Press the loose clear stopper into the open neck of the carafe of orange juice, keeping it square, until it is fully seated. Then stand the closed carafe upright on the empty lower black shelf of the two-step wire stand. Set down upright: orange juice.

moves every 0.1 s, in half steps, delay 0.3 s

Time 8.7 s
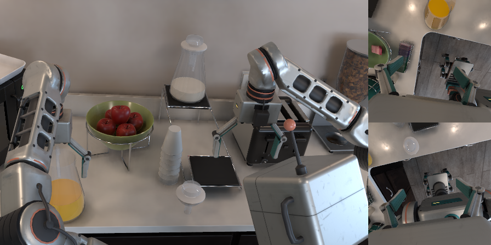C532 R557665476500600500599500513144e628638453 L437684462500600500599500513144e448650384

hold
L508504506502504500500
L522510513506510498497
L545520525512518494500
L565528536516526492497
L583536546520532489500
L594540553524536489500
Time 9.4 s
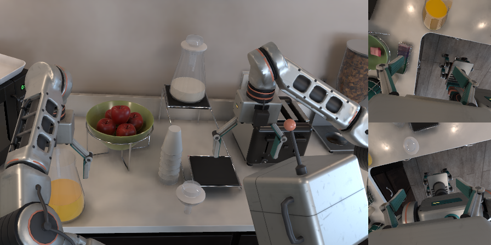C532 R557665476500600500599500512144e628638453 L440685463501600503600499508141e446652384

L600542557526538487500
L600542557528538485495
L602544557526540485500e459560529
L602544557526540485500
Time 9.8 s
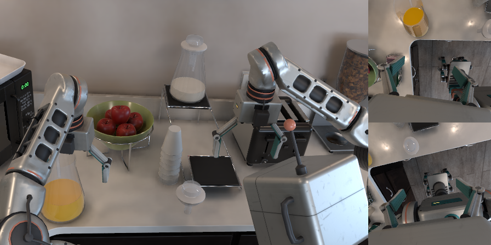C532 R557665476500600500599500512144e628638453 L455691472508599514599494488138e439660386

L602544557526540485500
L602542557528540485495
L602542555528540483500
L604542555528540483500
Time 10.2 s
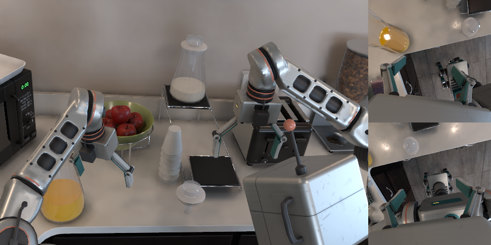C532 R557665476500600500599500512144e628638453 L472699481519595524593490464133e433668392

L602544557528540483500
L602544557528540485495
L602544557528540485500e493522548
L604542555528540485500e498518554
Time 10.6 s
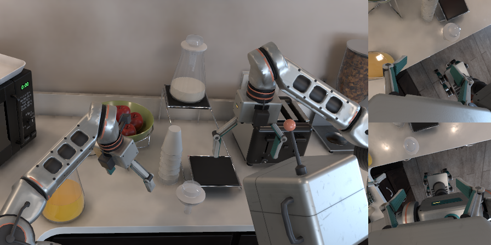C532 R557665476500600500599500512144e628638453 L489706491533589531581490443128e431672398

L600542553526538485500e500518556
L592540551524536487497
L577534544522530487500
L559526534518524489500
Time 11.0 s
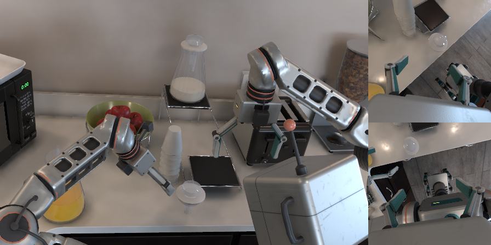C532 R557665476500600500599500512144e628638453 L506713500547581535565495425123e431674406

L539516521512516494500
hold
hold
L502502502
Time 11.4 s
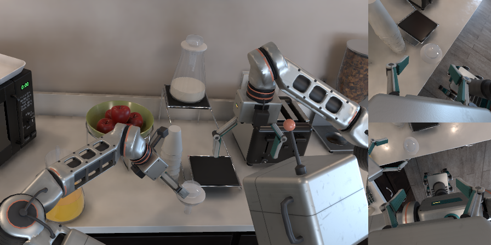C532 R557665476500600500599500512144e628638453 L517718506556575535553499415120e432675414

hold
hold
L500500500
hold
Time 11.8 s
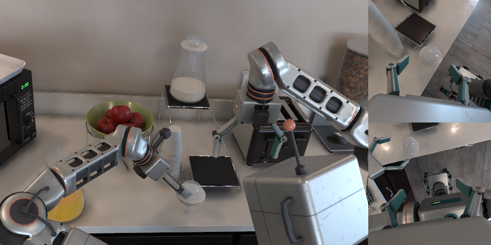C532 R557665476500600500599500512144e628638453 L518718507557575535552500414120e433675415

L504502502500500500496
L516510508
L530518515500500500488
L543528521
L549534525500500500490
L547536525e519494545
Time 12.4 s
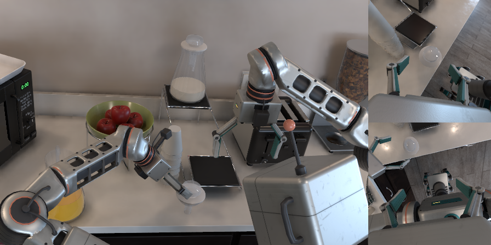C532 R557665476500600500599500512144e628638453 L521720508557575534552500414108e433674416

L539536521500500498492e515500540
L531532517
L522528513
L514518510
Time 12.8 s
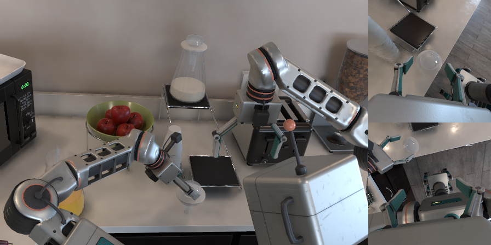C532 R557665476500600500599500512144e628638453 L528725512557575534552500414090e437672424

hold
hold
L500500500502500500460
L500500498500500500460
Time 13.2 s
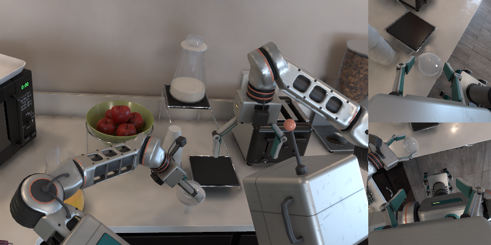C532 R557665476500600500599500512144e628638453 L531729513557574534552499414090e438672427

L500500500500500500460
L500500500500500500460
L500500500500500500490
L500500500500500500490
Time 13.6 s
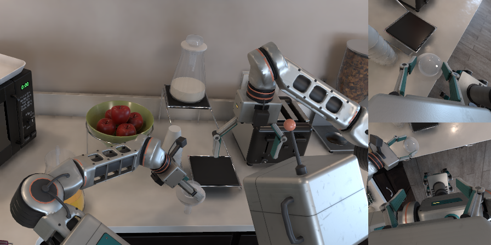C532 R557665476500600500599500512144e628638453 L531729513557574535552500414064e438672427

L500500500500500500490
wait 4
R500498500 L500498500
R500490496e500490492 L500486498e510474492
R502474492502500500500e499476480 L500470498502500500500e521442481
R503448476506500502500e501454462 L500452496504500502500e533412473
R507418456512500502500e502436440 L502440494e539398471
R508392438518500501500e508420420 L500432496e543392473
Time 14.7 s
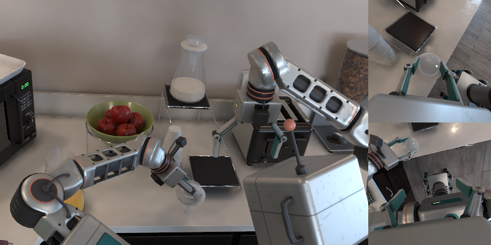C532 R557665476500600500599500512144e628637452 L531728513558574534552500414063e440669426

R508384434520500501500e509416414 L500432498e543396477
R506388436518500501500e512416420 L498436502e539404481
R506402446514500502500e510422434 L500442502e534412487
R505408452512500502500e508426440 L500446502e532418489
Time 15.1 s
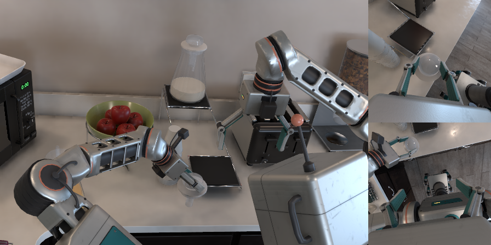C532 R558650468499600507599500512144e629624440 L531717513557574536552502414063e446652421

R505414460510500500500e508428448 L498448502e528422491
R505414460510500500500e509430452 L498446502e528422493
R505416464508500500500e507430458 L500444502e528422495
R503420470506500500500e507432464 L500448502e528422497
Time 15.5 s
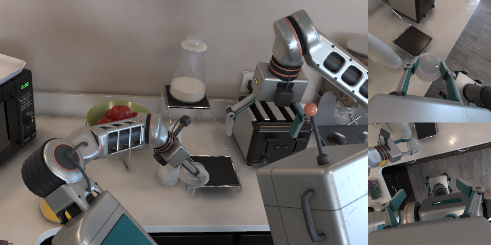C532 R559633459497599517599501512144e630611429 L531707513557574536552501414063e452637419

R503422478506500500500e505434470 L500448502498500500500e526422497
R501428482e503436476 L498450502e526424499
R502432484e503438482 L500450502e526424501
R500442490502498498500e502440490 L500456502e526424503
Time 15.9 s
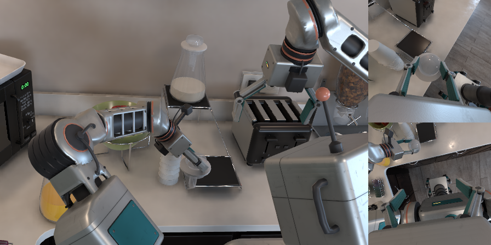C532 R560619453497598522599501512144e631600422 L531698513557574536552501414063e456624418

R500454494e504448498 L500462502e524432503
R500472498e504466502 L498476502e518454501
R500486500500500500500e504484502
L500496500
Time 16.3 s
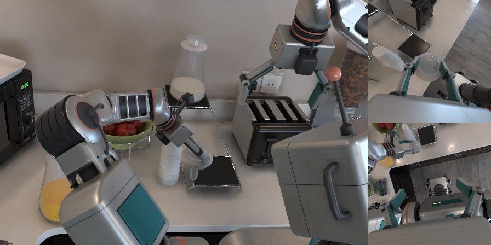C532 R560608450497597524599500512144e631589420 L531690513557574535552501414063e460611419

hold
hold
L500498500498500498500
L500498500
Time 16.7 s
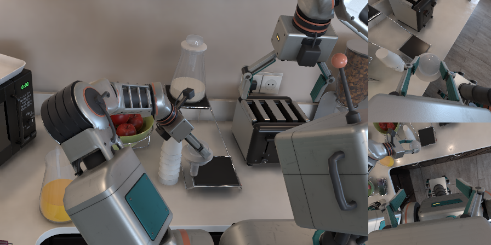C532 R560606450497597524599500513144e632587420 L531688513557574535552501414063e461608419

R500500500 L496498500
L480494499500496500500e488504486
L458488495500490500500e471508473
L428482492500484500500e451518455
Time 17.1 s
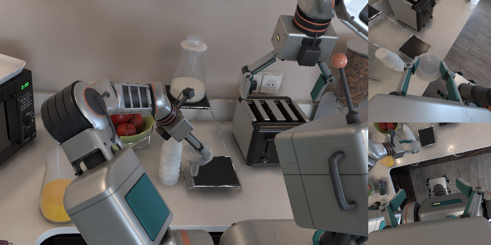C532 R560606450497597524599500513144e632587420 L531688513557574534552500414063e461609419

L400476491500480500500e436528442
L380472492500476500500e440526432
L370470490500474500500e452516427
L366468490498472500500e464506427
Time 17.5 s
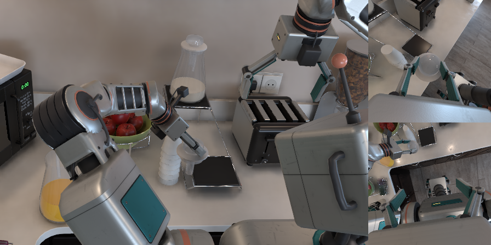C532 R560606450497597524599500513144e632587420 L523686513555574538557500418063e454611412

L364468488498470502500e472504429
L362470490498470502500e478504435
L360472490498470502500
L360476490498472500500
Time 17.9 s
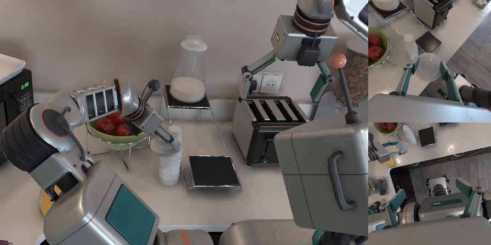C532 R560606450497597524599500513144e632587420 L501681511550574546568499427063e446614400

L360478490500472502500
L360482488500470502500
L358484488500470502500
L356488488498470502500
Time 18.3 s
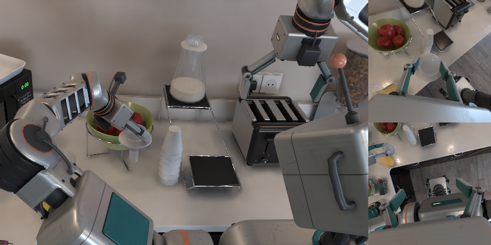C532 R560606450497597524599500513144e632587420 L478677509541574553580499439063e443616390

L358492488498470502500
L366496490498472500500e489512480
L378498490500474500500e488514486
L400500491500478502500e490512490
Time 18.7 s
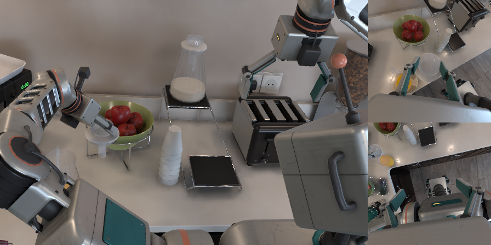C532 R560606450497597524599500513144e632587420 L451674507530574560590499456063e441617385

L426500494500484502500e496506494
L458500497
hold
L494500500
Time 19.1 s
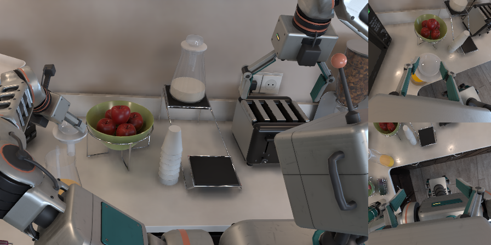C532 R560606450497597524599500513144e632587420 L433674505522574563595499468063e439619383

hold
hold
hold
L500520498
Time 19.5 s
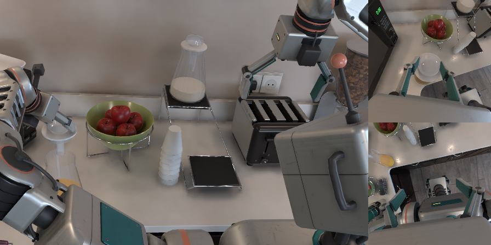C532 R560606450497597524599500513144e632587420 L431674505521575563595499469063e439619383

L500542498
L498568496
L498580496
L498576498
L500566498
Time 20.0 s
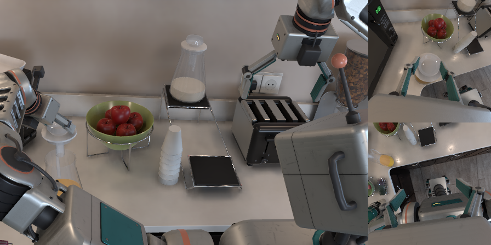C532 R560606450497597524599500513144e632587420 L431678505521575563595499469063e438621383

L502552498
L502542498
L500536498
L500532500
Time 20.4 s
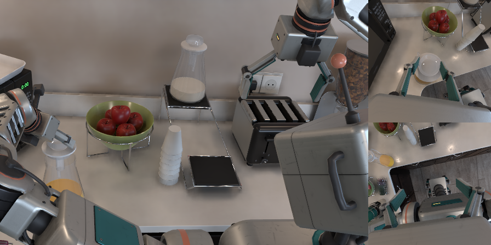C532 R560606450497597524599500513144e632587420 L431690505521575563595499469063e435626383

L500526500
L500520500
L500512500
hold
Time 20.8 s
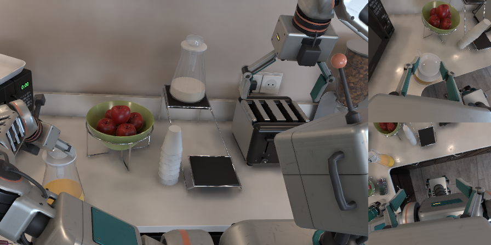C532 R560606450497597524599500513144e632587420 L431697505521575563595499469063e434628383

L500512500
hold
hold
L500506500
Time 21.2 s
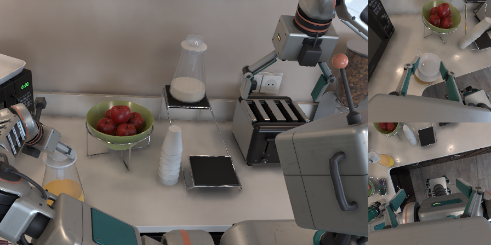C532 R560606450497597524599500513144e632587420 L431697505520574564595501469063e434628383

L500502500498500498540
L500500500498500498540
L500500500498500498540
L500498500498500498540
L500498500500500498533
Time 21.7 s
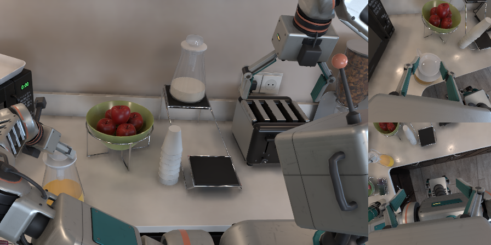C532 R560606450497597524599500513144e632587420 L431697505520574564595500469064e434628383

hold
L500500500500500500500
hold
hold
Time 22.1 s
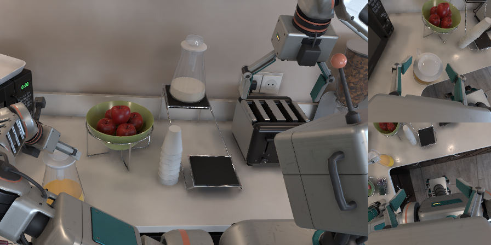C532 R560606450497597524599500513144e632587420 L431697505521575563595499469117e434628383

L500508500506500498500
L500516502512500496500
L500524502518500493500
L500528502522500493500
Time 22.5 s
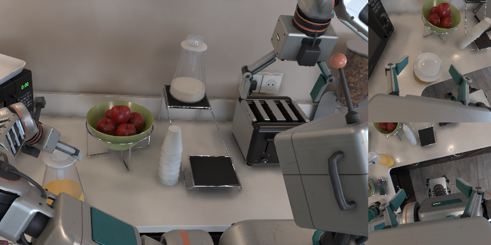C532 R560606450497597524599500513144e632587420 L431697505521575563595499469122e434628383

L502530502522500493500
L502532504524498493500
L502532504524500493500
L500532504524500491500
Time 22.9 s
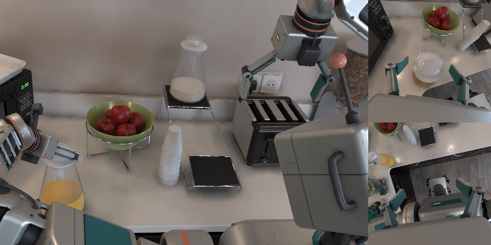C532 R560606450497597524599500513144e632587420 L431701505523567570595499469122e429637378

L502532504524500491500
L502532506524500491490
L504528504520500493500
L502522504516500496500
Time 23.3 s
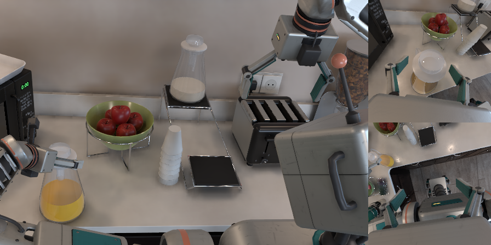C532 R560606450497597524599500513144e632587420 L431706505526556579595499469122e425650372

L502514502510500498500
hold
hold
L500500500500500500460
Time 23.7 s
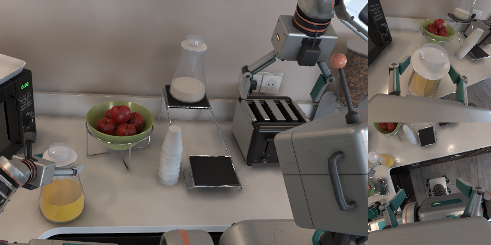C532 R560606450497597524599500513144e632587420 L431711506528546584595499469112e424659370

L500500500500500500460
L500500500500500500461
hold
hold
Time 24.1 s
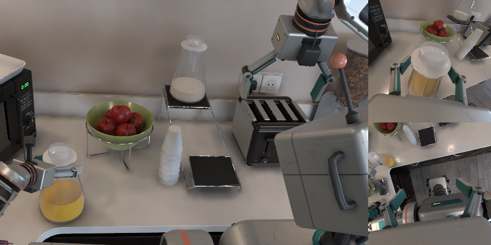C532 R560606450497597524599500513144e632587420 L431711506528544585595500469087e424660370

hold
hold
hold
hold
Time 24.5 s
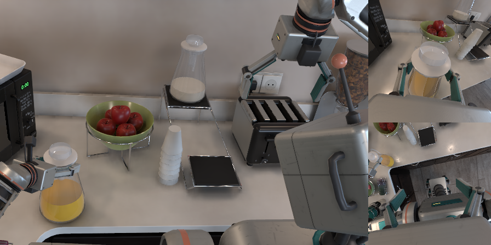C532 R560606450497597524599500513144e632587420 L431711506528544585595500469084e424660370

Le498514500
hold
Le498522496
hold
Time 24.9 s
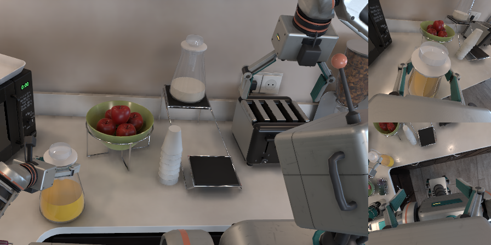C532 R560606450497597524599500513144e632587420 L431711506528544585595500469084e424660369

Le498520498
L498488502
L498468502
L504442502
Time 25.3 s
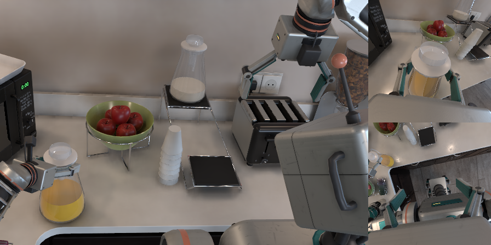C532 R560606450497597524599500513144e632587420 L431711506528544585595500469084e423663369

L514412502502502498500
L542406501504506500500e504484492
L576416500504514500500
L606440505504520500500
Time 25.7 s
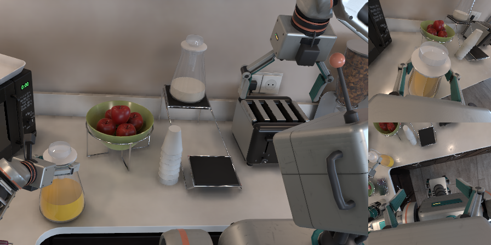C532 R559606450497597524599500513144e632587420 L432705506528546584595499469084e424662368

L626460506504524498500
L638476506502526498500
L642482504502528498500
L640484504502528498500
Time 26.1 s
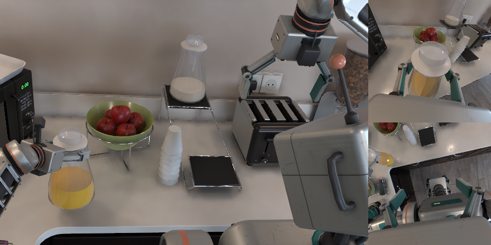C532 R560606450497597524599500513144e631588420 L444695507534545582592500462084e424661369

L640484506504528498500e496590558
L642484508504528498500e502598572
L644484508504528498500e508592582
L644486506504528498500e515582588
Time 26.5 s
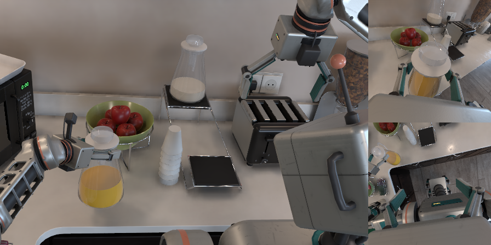C532 R560606450497597524599500513144e631588420 L467694508547546576585499448084e422673376

L642484506502528498500e519572589
L642484504502528498500e527562599
L642484504502528498500e531554599
L642486506502526496500e537546601
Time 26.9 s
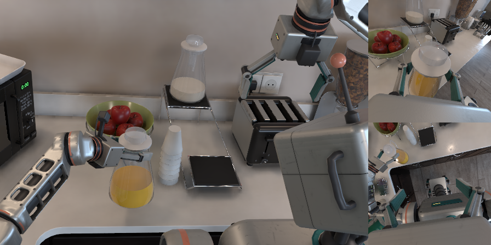C532 R560606450497597524599500513144e632587420 L491693509558545568576499435084e424687391

L640488508502526498500e543540605
L637488518502524498500e551532611
L633488530502522498500
L628488548502516498500
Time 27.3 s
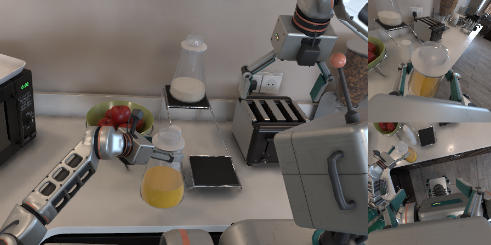C532 R560606450497597524599500513144e632587420 L514691510568544558565499424084e430696408

L620490562500512500500
L608492581
L597492593502500500500
L579496606502492498500
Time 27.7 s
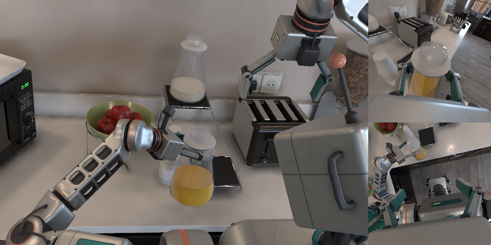C532 R560606450497597524599500513144e632587420 L537690516575544549555499417084e442699428

L557496614502486498500
L534500619500480500500
L510502618500474500500
L493502602500472500500
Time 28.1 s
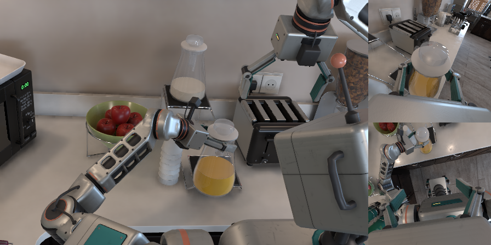C532 R560606450497597524599500513144e632587420 L553691532575544549555499416084e456699445

L484500579502476500500
L483498549502482500500
hold
hold
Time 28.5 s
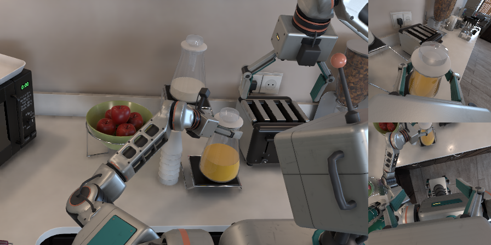C532 R560606450497597524599500513144e632587420 L556692551568544558565499424084e465698452

hold
hold
L498492498
hold
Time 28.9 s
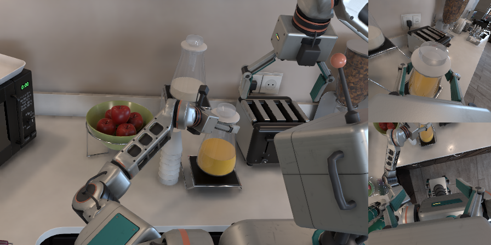C532 R560606450497597524599500513144e632587420 L554693556564544562570499428084e466697453

L498490498
hold
hold
L500492496
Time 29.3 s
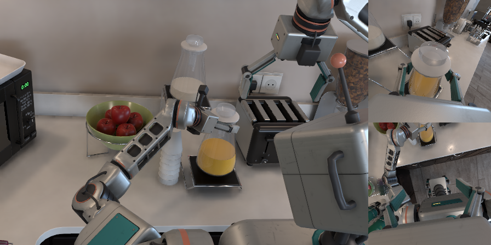C532 R560606450497597524599500513144e632587420 L554692556564544562570500428084e466697453

hold
hold
L498494498500500498500
L498496498
